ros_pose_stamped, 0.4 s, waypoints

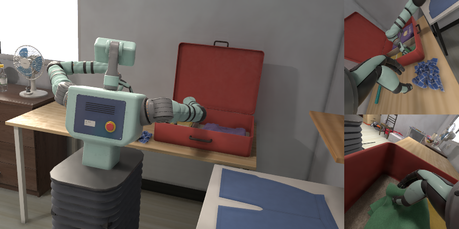R 564 -173 54, -33 0 -95, 6 100 -2, 28, tips 13 20 104, 18 58 105, 4 63 105. L 474 91 243, 0 0 -100, -50 87 0, 37, tips 12 -14 104, 17 -64 105, 3 -64 105. Base. Camera -1212 -583 748, 93 21 -31, 25 -97 8
right_pose: {position: {x: 0.5639, y: -0.1732, z: 0.0536}, orientation: {x: -0.034, y: -0.986, z: 0.007, w: 0.165}}
right_gripper: {position: 0.0277}
right_thumb: {thumb_x: 0.0130, thumb_y: 0.0204, thumb_z: 0.1043}
right_index: {index_x: 0.0178, index_y: 0.0584, index_z: 0.1049}
right_middle: {middle_x: 0.0036, middle_y: 0.0630, middle_z: 0.1050}
left_pose: {position: {x: 0.4738, y: 0.0911, z: 0.2428}, orientation: {x: 0.258, y: -0.966, z: 0.000, w: 0.001}}
left_gripper: {position: 0.0366}
left_thumb: {thumb_x: 0.0123, thumb_y: -0.0145, thumb_z: 0.1043}
left_index: {index_x: 0.0175, index_y: -0.0639, index_z: 0.1052}
left_middle: {middle_x: 0.0034, middle_y: -0.0635, middle_z: 0.1051}
base: {forward: 0.0000, left: 0.0000, turn_left: 0.000}

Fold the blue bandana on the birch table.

right_pose: {position: {x: 0.5670, y: -0.1750, z: 0.0683}, orientation: {x: -0.034, y: -0.986, z: 0.007, w: 0.166}}
right_gripper: {position: 0.0361}
right_thumb: {thumb_x: 0.0130, thumb_y: 0.0148, thumb_z: 0.1042}
right_index: {index_x: 0.0178, index_y: 0.0639, index_z: 0.1055}
right_middle: {middle_x: 0.0036, middle_y: 0.0641, middle_z: 0.1050}
left_pose: {position: {x: 0.4737, y: 0.0910, z: 0.2427}, orientation: {x: 0.258, y: -0.966, z: 0.000, w: 0.001}}
left_gripper: {position: 0.0368}
left_thumb: {thumb_x: 0.0122, thumb_y: -0.0147, thumb_z: 0.1043}
left_index: {index_x: 0.0175, index_y: -0.0643, index_z: 0.1060}
left_middle: {middle_x: 0.0034, middle_y: -0.0635, middle_z: 0.1052}
base: {forward: 0.0000, left: -0.0001, turn_left: 0.000}
